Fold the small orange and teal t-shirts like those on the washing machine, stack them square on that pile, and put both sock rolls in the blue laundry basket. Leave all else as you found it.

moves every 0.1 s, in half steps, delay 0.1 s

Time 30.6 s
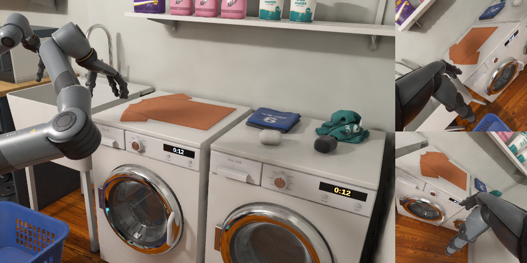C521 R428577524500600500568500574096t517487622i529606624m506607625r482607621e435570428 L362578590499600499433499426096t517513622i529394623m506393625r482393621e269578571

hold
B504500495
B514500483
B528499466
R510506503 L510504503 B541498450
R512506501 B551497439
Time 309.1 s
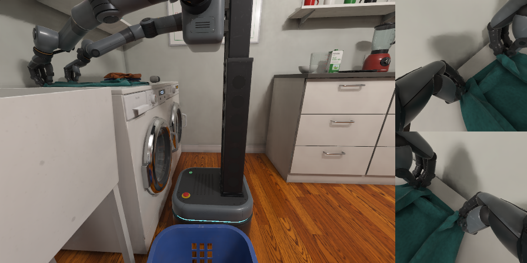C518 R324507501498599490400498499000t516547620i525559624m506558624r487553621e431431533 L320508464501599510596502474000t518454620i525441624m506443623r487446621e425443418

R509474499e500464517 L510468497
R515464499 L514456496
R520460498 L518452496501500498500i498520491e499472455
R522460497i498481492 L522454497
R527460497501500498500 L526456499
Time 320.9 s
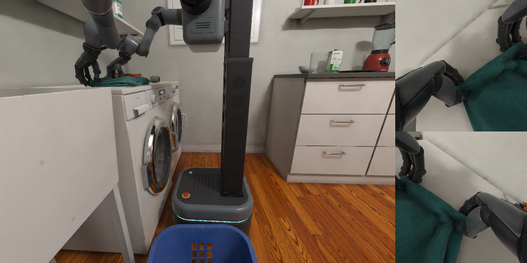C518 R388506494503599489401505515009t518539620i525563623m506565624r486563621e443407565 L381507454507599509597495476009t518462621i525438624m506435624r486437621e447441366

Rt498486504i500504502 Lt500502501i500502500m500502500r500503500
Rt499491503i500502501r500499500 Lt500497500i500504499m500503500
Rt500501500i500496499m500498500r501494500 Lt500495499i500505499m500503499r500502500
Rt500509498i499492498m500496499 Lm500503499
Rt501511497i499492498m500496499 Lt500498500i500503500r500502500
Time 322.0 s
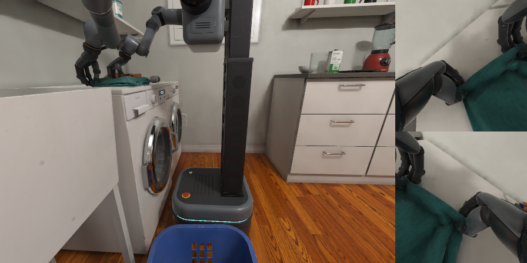C518 R388506494503599489401505515005t517539621i525559623m506561623r486558621e443407565 L381507454507599509597495476004t518460621i525441624m506440624r487443621e447441366

Ri499483493m500491497 Lt503472486i498519492m500509496r500501500
Rt504528486i499482493m500490497 Lm500510496r500502500
Rt504529485r500498500 Lt504472485i498520491
Ri498481492 Li498521491
Rm500489496 Lt504472485m500510496r500501500
Ri498480492
Rt504530485
R500500500r500498499 L500500500t504471485r500501500
R500488500m500489495 L500488500i498522491m500511495
R502474501501500503500t504531484i498479491 L503472499501500503500
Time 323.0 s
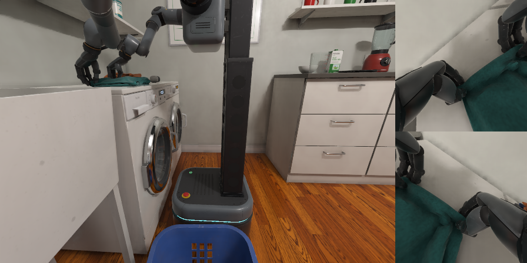C518 R388506494503599489401505515004t517540622i525559624m506560624r487556621e444406565 L381507454508599509597495476002t518459621i525440624m506441624r487446621e447441366

R504460499501498504500r500498500e513472507 L505456498502500505500
R509450499500498506500 L509446499502500507500r500501500
R511446498502498507500m500488495 L511446498502498507500
R511446498502498507500 L511446498502498507500
R511448500502498507500 L513448498500500506500e508470490
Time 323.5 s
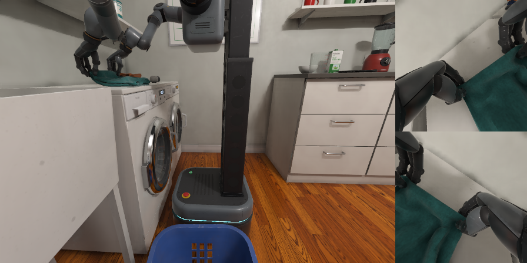C518 R390493494498599490401499513004t517540622i525559624m506560624r487554621e448399568 L383494453502599511597500477002t518459622i525441625m506441624r487447621e450435362

R509452499500500506500 L513452500500500506500t504471484e508470490
R509460499501500504500 L513460500502498505500
R509472499 L511472500
R504488499 L504488499499500502500
hold
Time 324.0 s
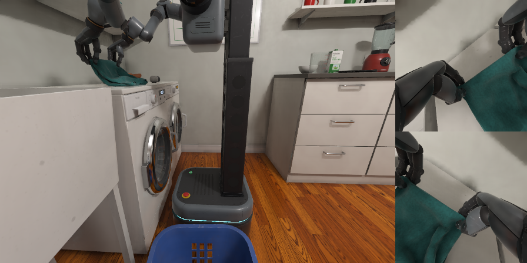C518 R392483494494599490401495513004t517540622i525559625m506560624r487554621e451395570 L386484453498599512597505478001t518459621i525440625m506441624r487448621e452430360

hold
hold
L502500501
hold
L502500501
